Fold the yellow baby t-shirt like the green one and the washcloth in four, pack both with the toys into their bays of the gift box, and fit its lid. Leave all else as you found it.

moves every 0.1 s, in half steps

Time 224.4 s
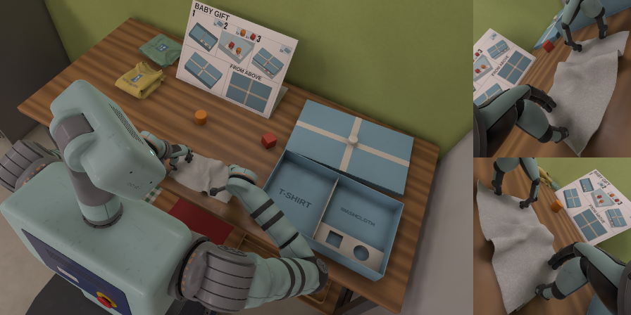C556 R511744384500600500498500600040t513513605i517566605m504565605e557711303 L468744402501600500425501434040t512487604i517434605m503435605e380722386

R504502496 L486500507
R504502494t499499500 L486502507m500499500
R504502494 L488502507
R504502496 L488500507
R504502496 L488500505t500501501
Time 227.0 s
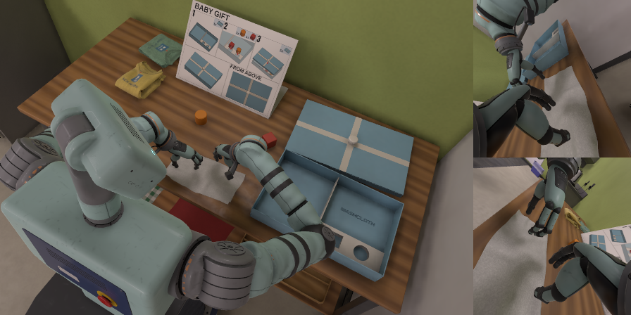C556 R504733396500600500437500578048t512509604i517569605m503570605e560699319 L473733394500600500400500500048t512492604i517431605m503430605e381711400

R479504515500474500500 L517504483500528500500
R481506515500474500500 L519506483500528500500e524504501
R479510515500474500500 L521510481500528500500e528508500
R479514515500476500500 L521512481500528500500
R479514515502476500500 L521514483500528500500
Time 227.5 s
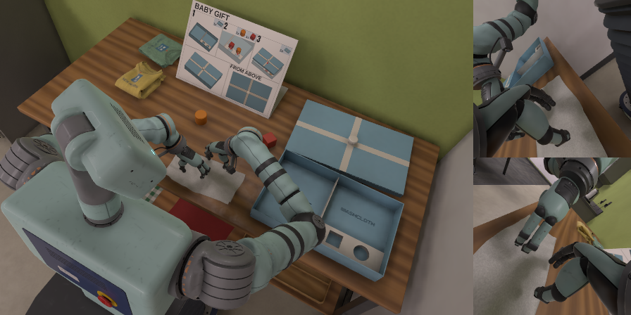C556 R498737401500600500419500558048t512509604i517569605m503570605e555699327 L480737389499600500404499529048t512492604i517431605m503430605e387711401

R479512513502478500500 L519514485500524498500
R481512509500482500500 L517512485500520498500
R486510507500486500500 L511510489500516500500
R490506505500490500500 L508508492500512500500
R494504502500494500500 L506504494500508500500
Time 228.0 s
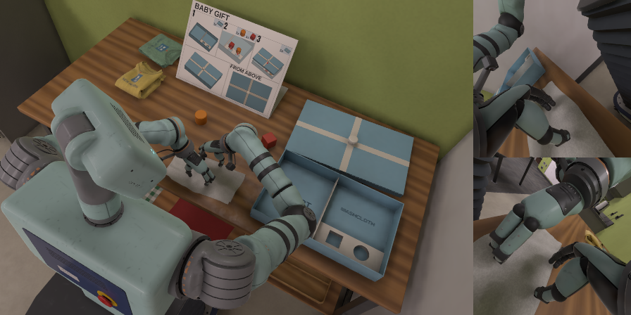C556 R494741404500600500411500546048t512509604i517569605m503570605e550700332 L484741386500600500411500545048t512492604i517431605m503430605e393712401

R496500500
hold
hold
R500500498 L498498498
R500502496 L498500498
R498502496 L500504498
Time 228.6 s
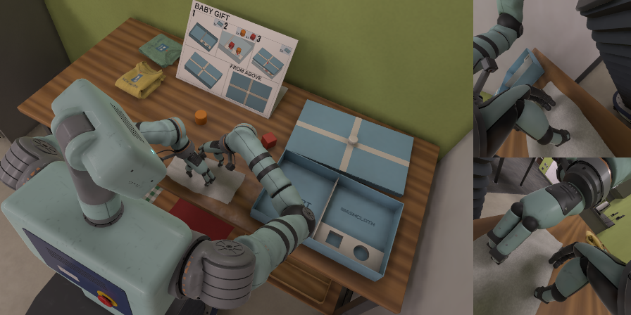C556 R493741404500600500411500545048t512509604i517569605m503570605e550701332 L484741386500600500411500545048t512492604i517431605m503430605e393712401

R498504498 L500506496
R498506498 L500504496
R498504496 L498504498
R498502496 L498504498
R498502498 L500502498
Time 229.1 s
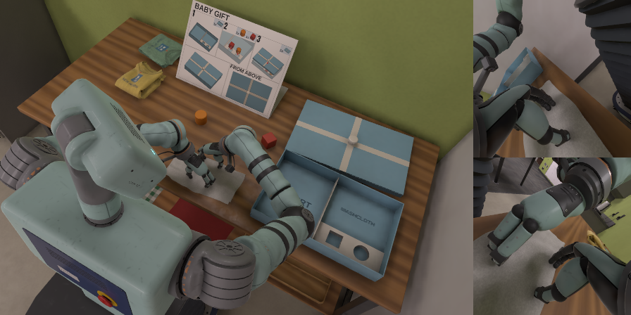C556 R493743403500600500411500545048t512509604i517569605m503570605e549702331 L484743386500600500411500545048t512492604i517431605m503430605e393713400

L500500498
hold
hold
hold
R500500498 L500498498
R500502498 L500500498
